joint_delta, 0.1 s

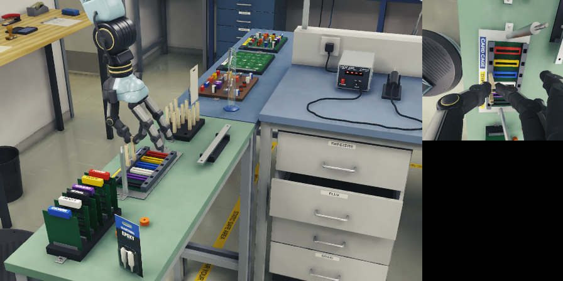R joints 15 30 -15 131 22 16 -8, 500 -237 843, 6 -6 -100, 76 -65 9, 1, tips 0 -12 175, 30 95 176, 0 11 178, -30 95 176. Torso joints 483. Camera 258 -1472 1470, 32 83 -46, 93 -36 0

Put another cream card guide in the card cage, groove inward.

R507509508501505490496499t500529484i500500500m500454469r500500500
